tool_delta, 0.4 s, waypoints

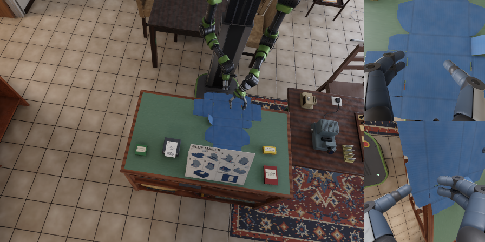R 427 1694 1095, 7 90 -43, -8 -43 -90, 44, tips 0 -31 129, 12 30 131, -12 30 131. L 509 1680 916, 1 82 -57, -99 7 9, 76, tips 0 47 146, 12 -46 147, -12 -46 147. Base. Camera 1797, 5 90 43, 100 -5 0

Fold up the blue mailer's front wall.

R497489523500500500501t500500500i500500500m500500500 L485502522500500500501t500500500i500500500m500500500 B500500500
